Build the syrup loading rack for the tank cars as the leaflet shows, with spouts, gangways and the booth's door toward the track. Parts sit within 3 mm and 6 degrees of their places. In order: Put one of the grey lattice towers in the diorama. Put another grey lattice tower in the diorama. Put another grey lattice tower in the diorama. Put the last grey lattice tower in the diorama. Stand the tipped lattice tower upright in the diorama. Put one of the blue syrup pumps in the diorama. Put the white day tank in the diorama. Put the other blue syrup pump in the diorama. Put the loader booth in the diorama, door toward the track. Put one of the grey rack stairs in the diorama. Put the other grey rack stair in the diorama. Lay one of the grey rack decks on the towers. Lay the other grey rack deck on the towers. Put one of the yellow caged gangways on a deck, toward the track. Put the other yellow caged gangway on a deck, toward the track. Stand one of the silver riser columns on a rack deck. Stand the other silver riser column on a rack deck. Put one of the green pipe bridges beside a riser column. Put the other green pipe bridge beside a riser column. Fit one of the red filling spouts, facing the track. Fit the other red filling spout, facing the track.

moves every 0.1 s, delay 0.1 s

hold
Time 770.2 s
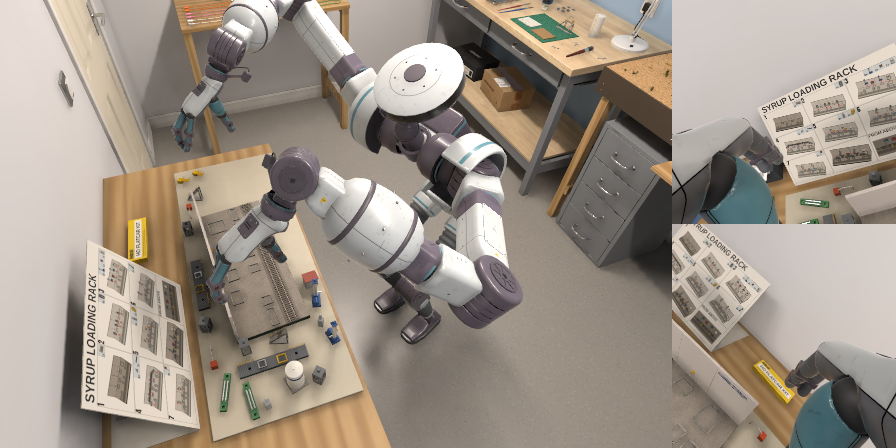C547 R406699520500600500418500443119t521486652i530630654m506630655e466650645 L453686387500600501582500558119t522514652i530370654m506370654e569691376

L500500500
hold
R500501500e500497500 L500501500e501498500
Re499495500 Le502497500
Re499493500 Le503496500
Re499493500 Le503496500
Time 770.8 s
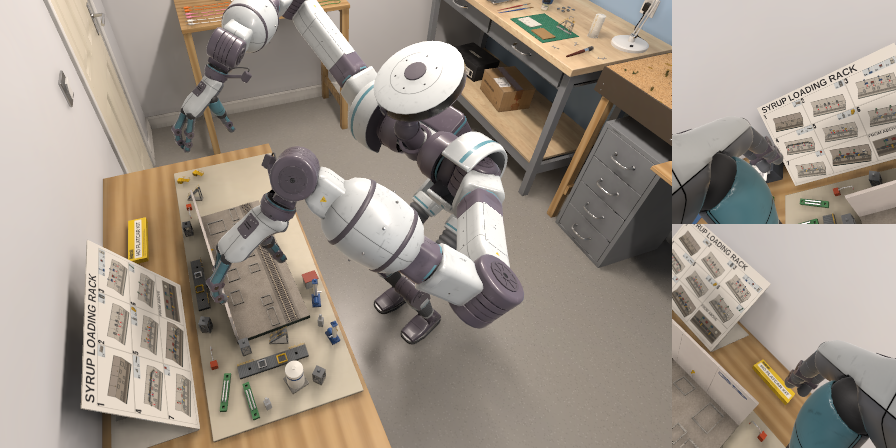C547 R406699520500600500418500443119t521486652i530630654m506630655e466649645 L453686387500600500582500558119t522514652i530370654m506370654e570690376

Re499491500 Le504495500
Re499490500 Le504494500
Re499489500 Le505492500
R500501500e499488500 Le505492500
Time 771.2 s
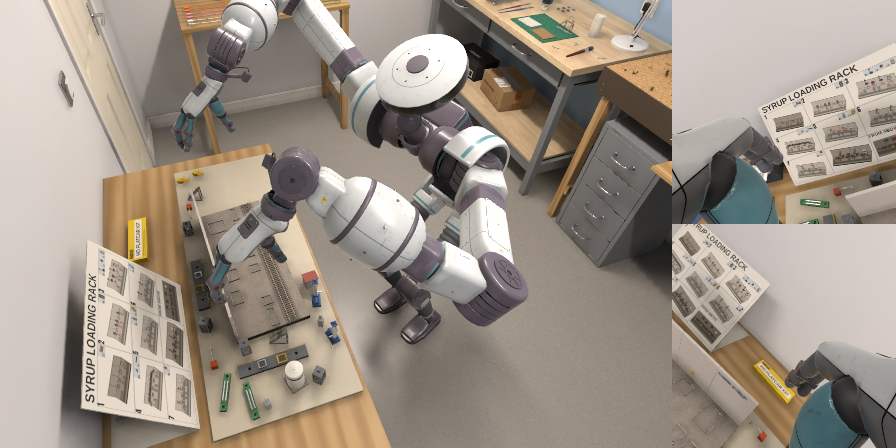C547 R406699520500600500418500443119t521486652i530630654m506630655e465645645 L453686387499600500581500558119t522514652i530370654m506370654e571688376

Re498486500 L500501500e506491500
Re498485500 Le506491499
Re498484500 Le506490500
R500501500e498484500 Le506489500
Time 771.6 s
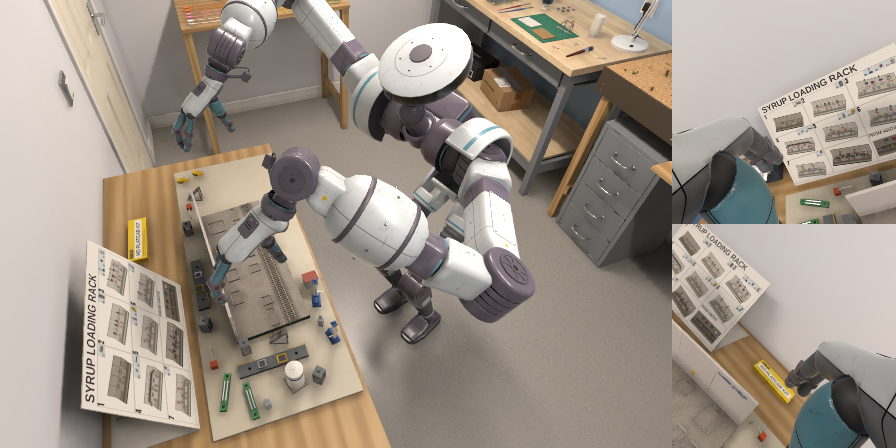C547 R406699520500600500418500443119t521486652i530630654m506630655e465640645 L453686387500600500582500558119t522514652i530370654m506370654e574684376

Re498483499 Le507488500
Re498483499 L500502500e506489500
Re497483499 Le506489500
R499501500e497482499 Le506488500
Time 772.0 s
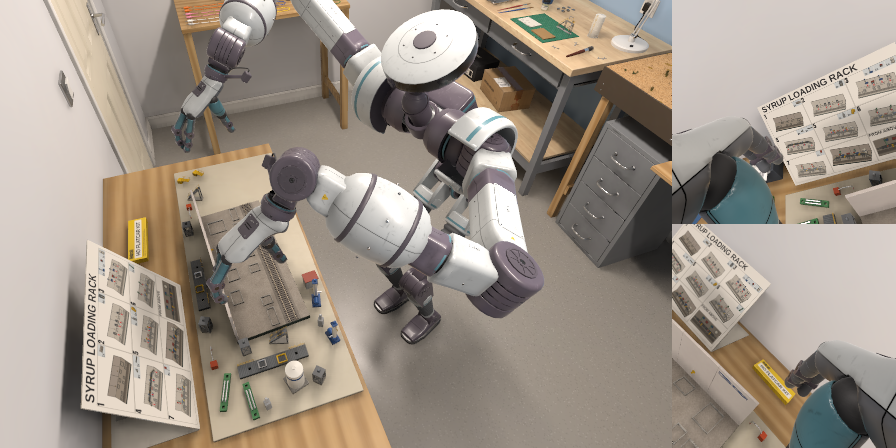C547 R406699520500600500418500443119t521486652i530630654m506630655e464633645 L453686387500600500581500558119t522514652i530370654m506370654e576680376

Re497481498 Le506487500
Re497480497 Le506487500
Re497479497 Le507487501
Re497479496 Le507485501
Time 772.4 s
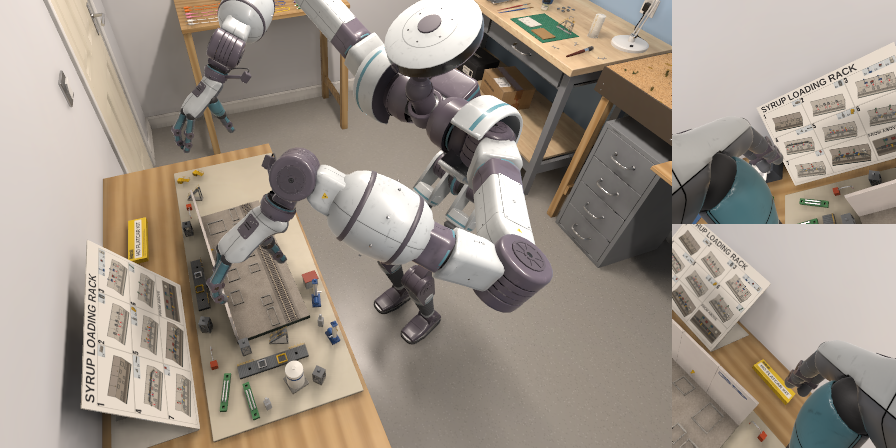C547 R406699520500600500418500443119t521486652i530630654m506630655e463625644 L453686387500600500582500558119t522514652i530370654m506370654e578675376

Re497480496 Le507486501
Re497480496 Le506486501
R500500499e496479496 L500501500e506485502
Re496478494 Le507483502
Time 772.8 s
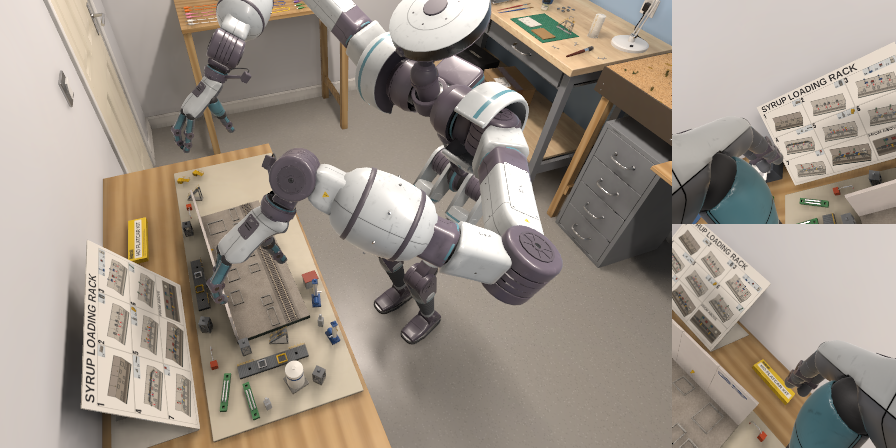C547 R406699520500600500418500443119t521486652i530630654m506630655e462617643 L453686387500600500581500558119t522514652i530370654m506370654e581669376

Re496478494 Le507483503
Re497477494 Le506483503
Re497477494 Le506483504
Re497477493 Le506482505
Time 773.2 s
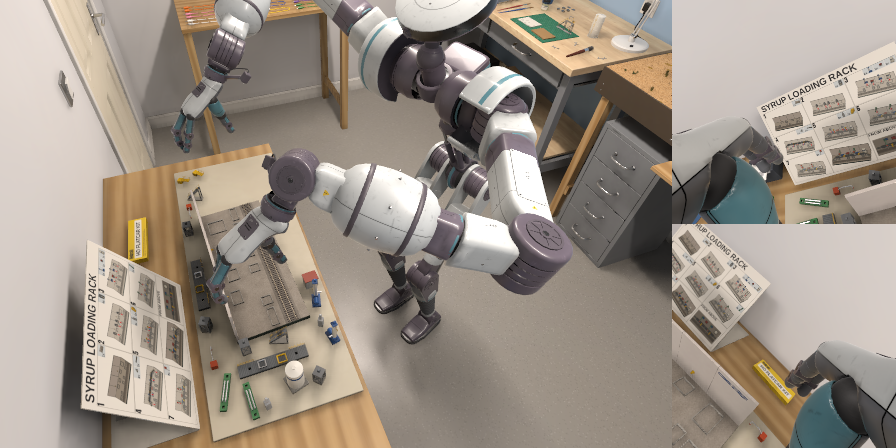C547 R406699520500600500418501443119t521486652i530630654m506630655e460608640 L453686387500600500582500558119t522514652i530370654m506370654e583662377

Re497478493 L500500500e506481505
R500499500e497479492 Le506480506
Re498480492 Le506481507
Re499482493 L500499500e505483506
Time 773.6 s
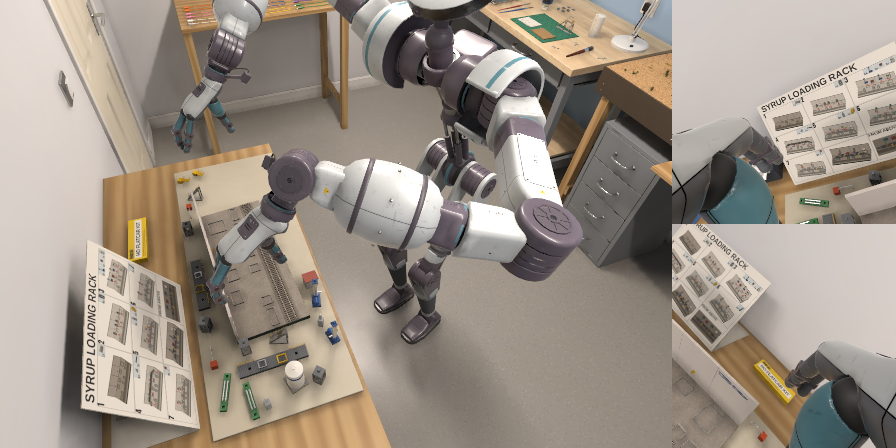C547 R406699520500600501418501442119t521486652i530630654m506630655e459599637 L453686387500600501581500558119t522514652i530370654m506370654e586655379

Re499486494 Le504486506
R500500501e500490496 L501500500e504490505
R499497500e501490497 Le504490505
R500498500e501491497 L501499501
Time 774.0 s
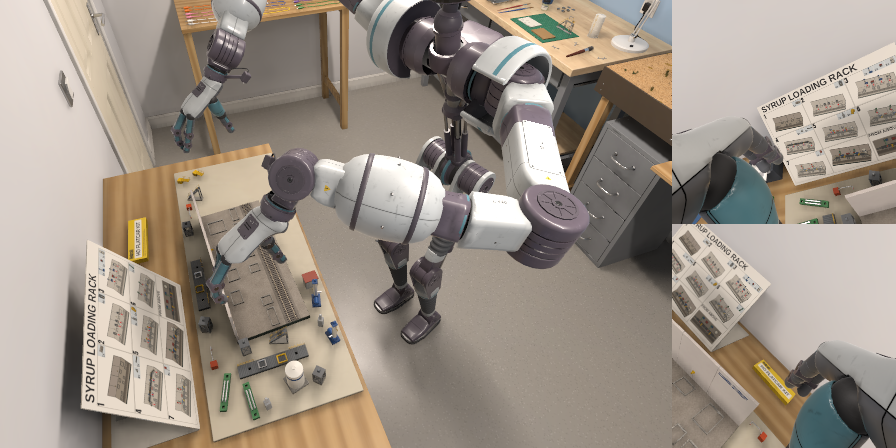C547 R406699520500600501418501442119t521486652i530630654m506630655e458592634 L453686387500600500582500558119t522514652i530370654m506370654e587649382

Re501493498 L500497500
R500498500 L500497500
hold
hold
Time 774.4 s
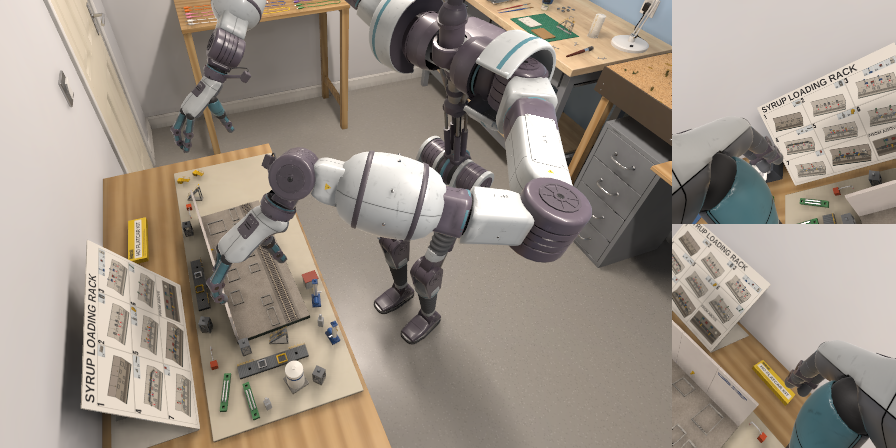C547 R406699520500600501418501442119t521486652i530630654m506630655e458590633 L453686387500600501581500558119t522514652i530370654m506370654e588646383

hold
hold
hold
hold
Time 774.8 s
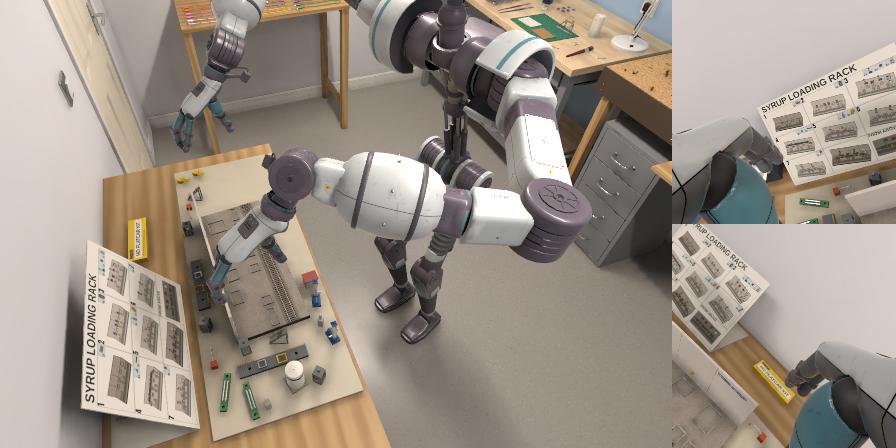C547 R406699520500600500418500442119t521486652i530630654m506630655e458590633 L453686387500600500581500558119t522514652i530370654m506370654e588646383

L500499500
B500501499
B501505496
B502511491
B504517486
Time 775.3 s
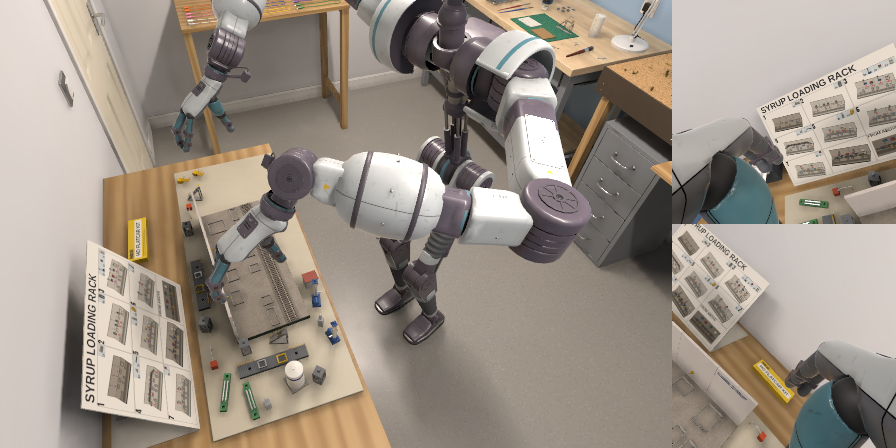C547 R406699521500600500418500443119t521486652i530630654m506630655e459590633 L452686388500600500582500557119t522514652i530370654m506370654e588646382

B505522482
B506526479
B507530476
B508534473
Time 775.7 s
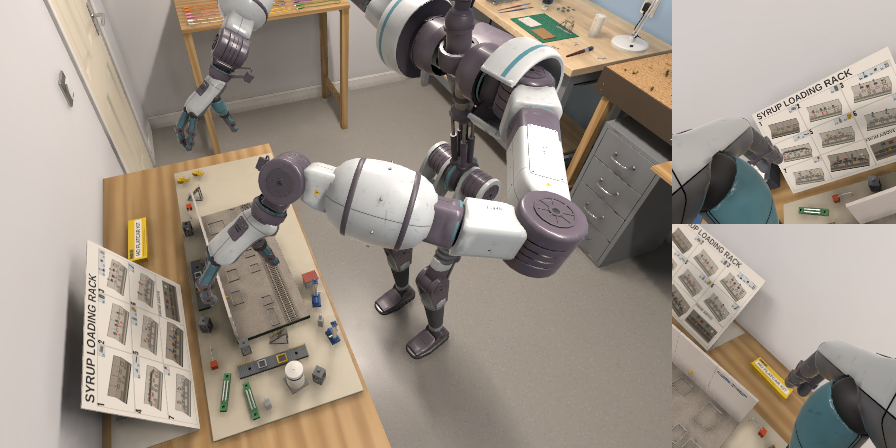C547 R408699521500600500415500447119t521486652i530630654m506630655e466590631 L448686386500600500585500553119t522514652i530370654m506370654e583646375

B509536470
B510538469
B510539468
B510540468
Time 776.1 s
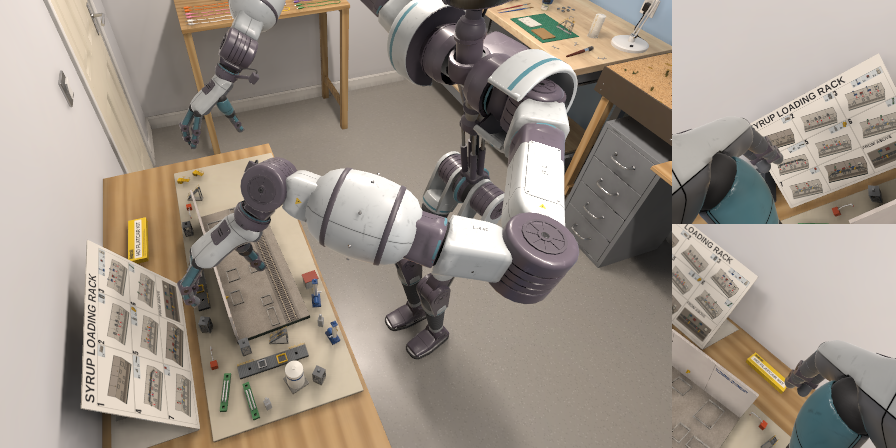C547 R412698522500600500411500455119t521486652i530630654m506630655e478590627 L440686384500600500589500546119t522514652i530370654m506370654e574646362

B509539468
B509537469
B508535471
B508532473
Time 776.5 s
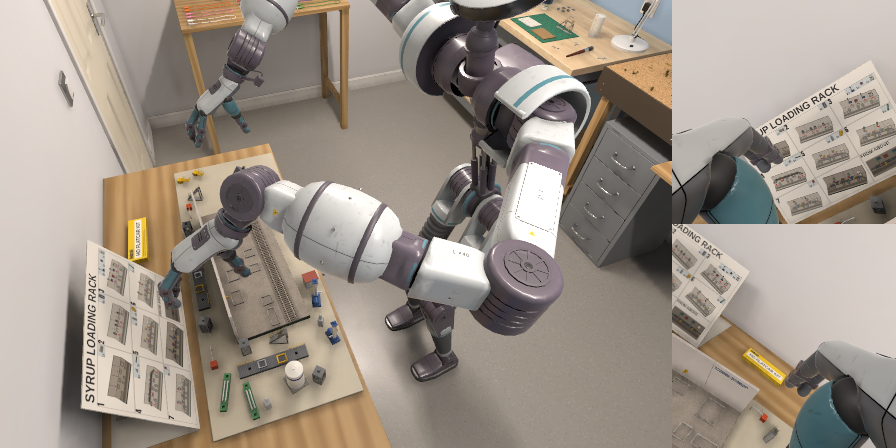C547 R416698522500600500407500463119t521486652i530630654m506630655e492590621 L432686382500600501593500538119t522514652i530370654m506370654e564646349

B507529476
B506525480
B505520484
B503515488
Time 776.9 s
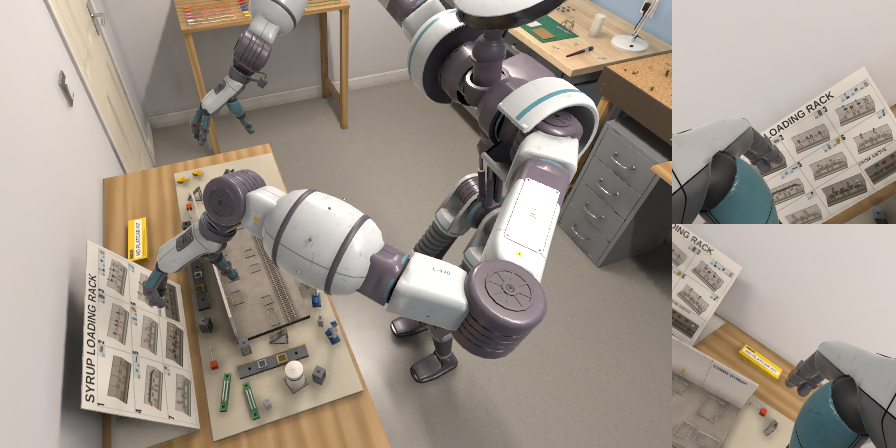C547 R419699522500600500405500469119t521486652i530630654m506630655e501590616 L426686381500600501595500532119t522514652i530370654m506370654e554646339

B502509492
hold
hold
hold
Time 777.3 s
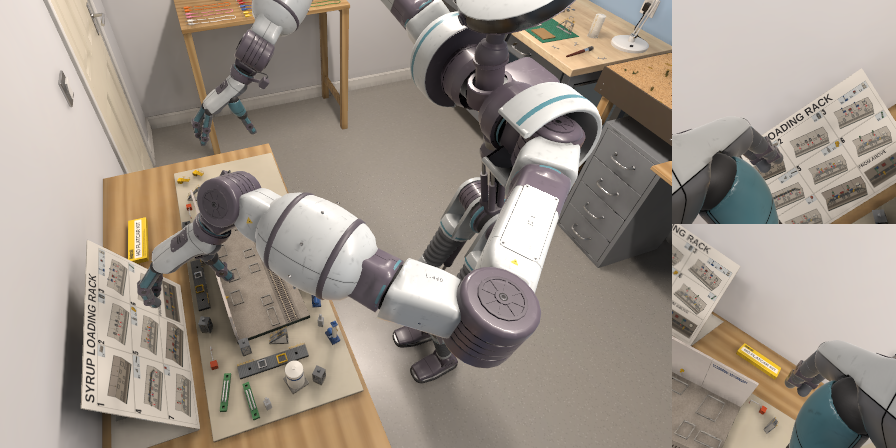C547 R420698522500600500404500470119t521486652i530630654m506630655e505590614 L424686381500600501595500530119t522514652i530370654m506370654e551646336

hold
hold
hold
hold
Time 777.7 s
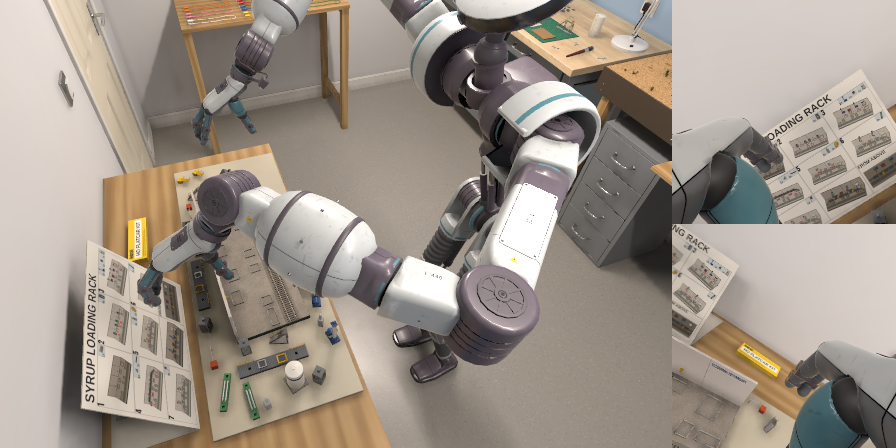C547 R420699523500600500404500470119t521486652i530630654m506630655e505590614 L424686382500600500595500530119t522514652i530370654m506370654e551646336

hold
hold
hold
R500500501
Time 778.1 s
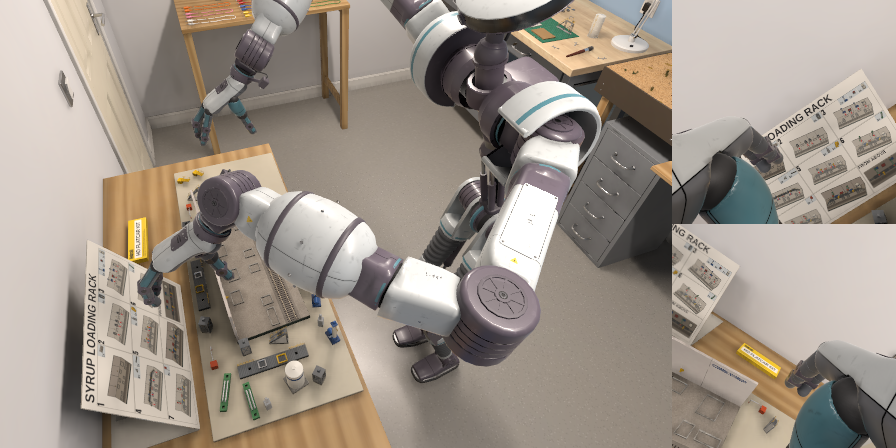C547 R420698523500600500404500470119t521486652i530630654m506630655e505590614 L424686382500600501595500530119t522514652i530370654m506370654e551646336

R499498504
R499496508501500501500
R498494513501501501500e507505511
R498493517501501501500e509508515
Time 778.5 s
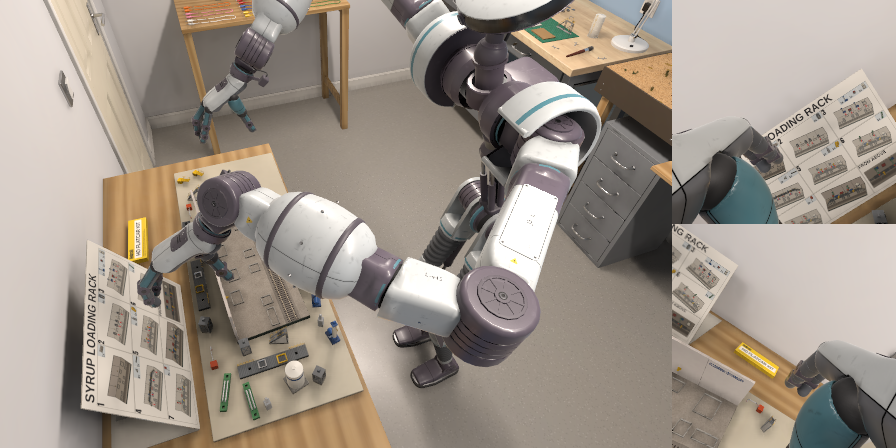C547 R420698525500600501404500470119t521486652i530630654m506630655e506590615 L424686381500600501595500530119t522514652i530370654m506370654e551646336

R497493521501501501500e512509519
R497492524502501501500e513509519
R498491527502501501500e515513522
R499491529502501501500e517515524
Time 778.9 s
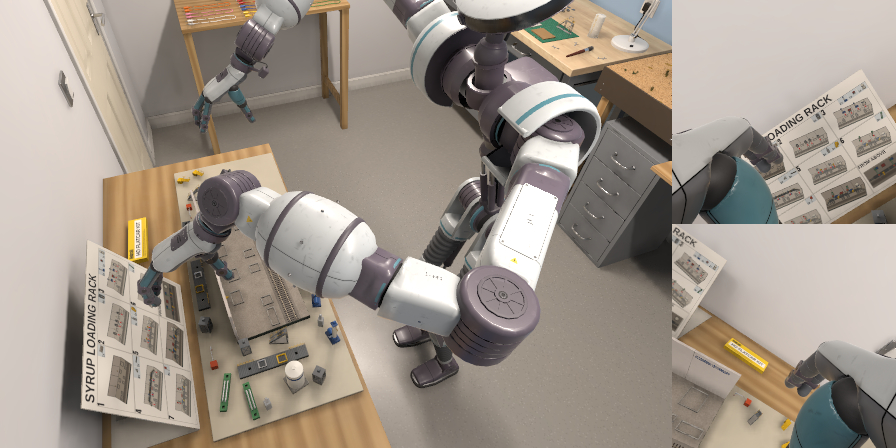C547 R419694534498600503404499472119t521486652i530630654m506630655e510593622 L424685382500600501595500530119t522514652i530370654m506370654e551646336

R500492532503500501500e518519526
R501492533e519521526
R503494533502500500500e520524527
R505497533502500499500e519528526
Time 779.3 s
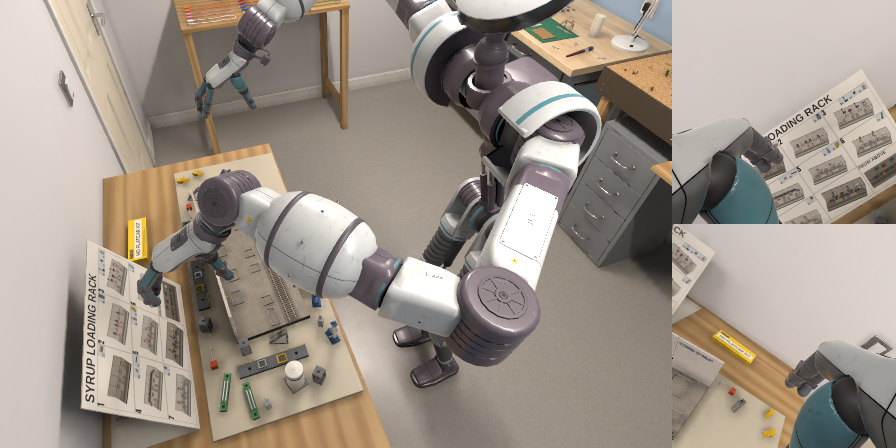C547 R419691547497600506404499472119t521486652i530630654m506630655e518601633 L424685382500600501595500530119t522514652i530370654m506370654e551646336

R506498531502499499500e519532526
R507499528502497498500e518534524
R508501526502496498500e517539523
R509504523501496497500e515540520
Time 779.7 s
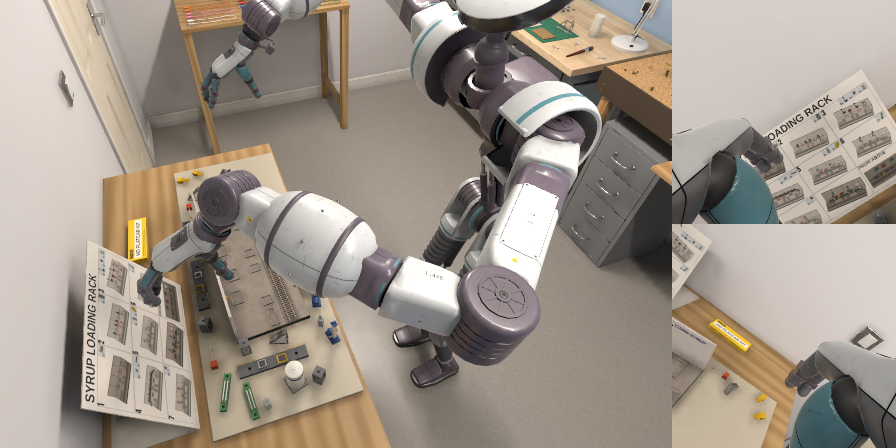C547 R422690559499600507405501470119t521486652i530630654m506630655e527614643 L424685382500600501595500530119t522514652i530370654m506370654e551646336

R510506519500495497500e514543518
R511507514500493497500e512543515
R512509509500492497500e508547511
R511509504500491497500e505547508
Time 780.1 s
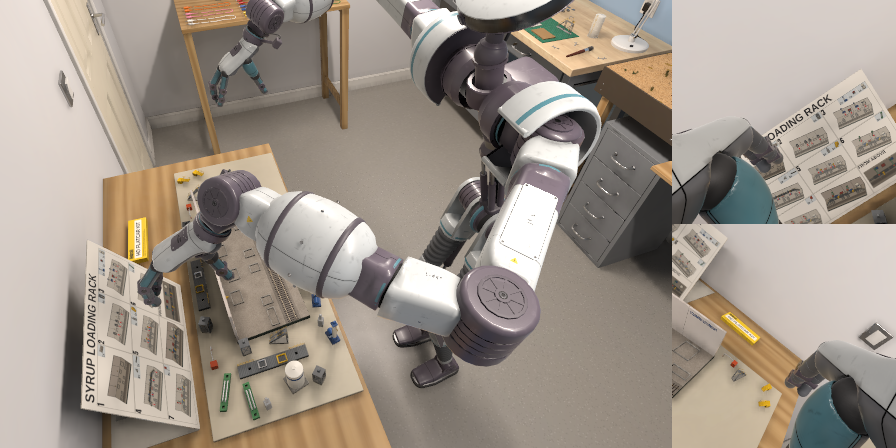C547 R427693566502600507408504462119t521486652i530630654m506630655e532632651 L424686382500600501595500530119t522514652i530370654m506370654e551646336

R511510500499489497500e502547504
R510510496499488497500e501546500
R510509492499488498500e497543498
R510509488499487498500e494542495
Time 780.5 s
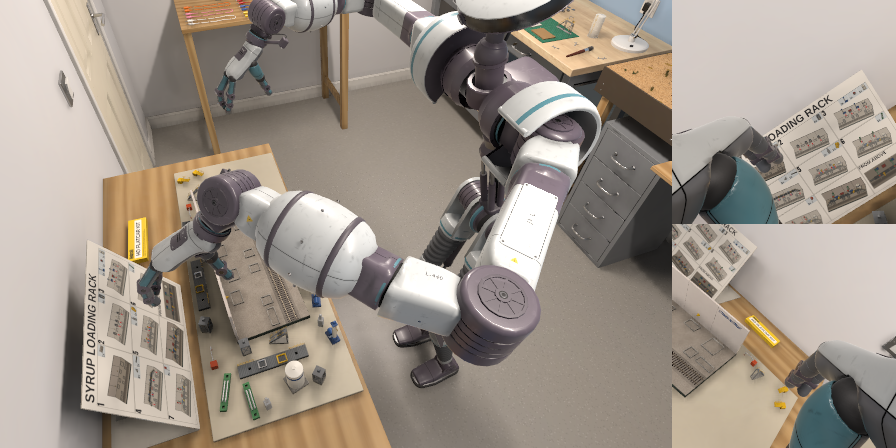C547 R431697565504600506414506449119t521486652i530630654m506630655e534653653 L424685382500600501595500530119t522514652i530370654m506370654e551646336

R510509485498486499500e493544492
R508505483498486499500e491541490
R508506482498486499500e488539487
R506504481498486500500e487536486
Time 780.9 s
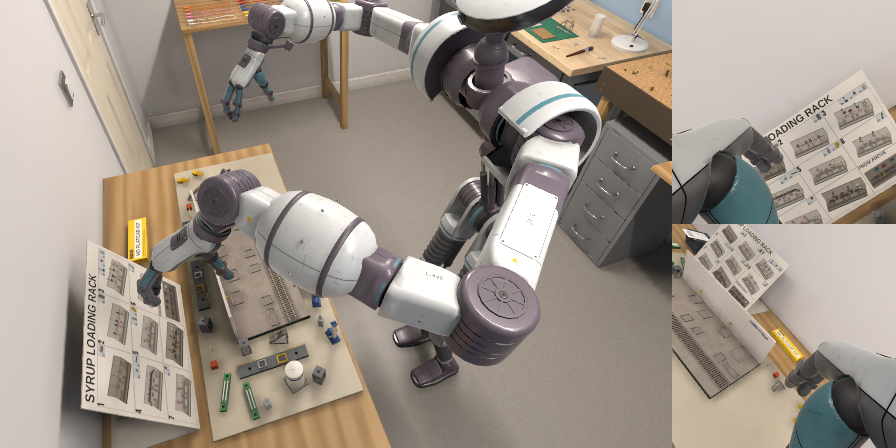C547 R435700559504600504426506433119t521486652i530630654m506630655e531670650 L424686382500600501595500530119t522514652i530370654m506370654e551646336

R506502480498487501500e488533485
R506502480498488501500e487530484
R505499481498489501500e487525485
R505500482499489500500e487522485
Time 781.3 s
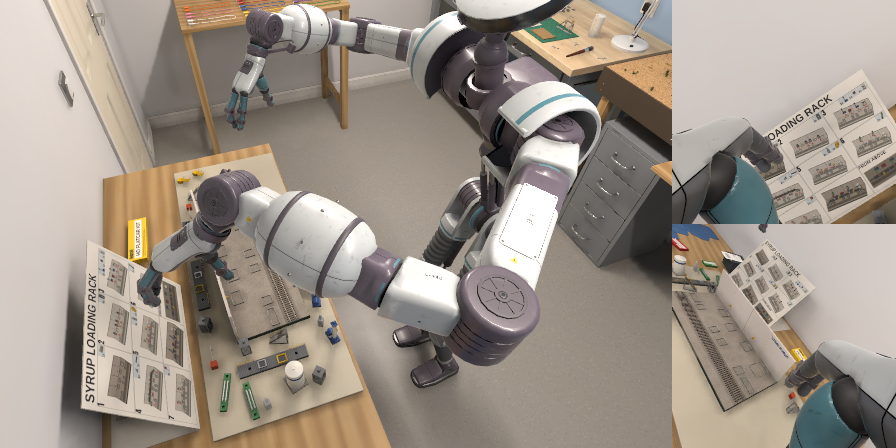C547 R437700551502600502439503421119t521486652i530630654m506630655e526684645 L424685382500600500595500530119t522514652i530370654m506370654e551646336

R504499484499490501500e489518487
R502498486499492501500e491514489
R503501489499494501500e493512491
R502499492499495501500e494509493
